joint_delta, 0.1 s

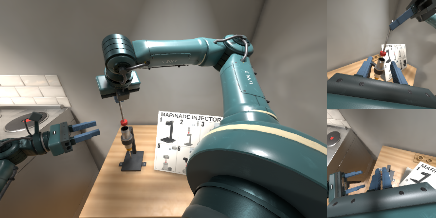R joints -47 124 69 124 -101 86 83, 467 -259 1154, 60 -21 -77, -32 -95 0, 7. L joints 55 -1 -42 61 -68 67 -71, 507 -160 1058, -21 -97 -9, -98 21 0, 51. Torso joints 403. Base. Head -49 32. Camera 88 -67 1353, 56 -64 -52, -75 -66 0

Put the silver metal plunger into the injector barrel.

R493500492508488493511494 L500500500501500500500500 B500500500
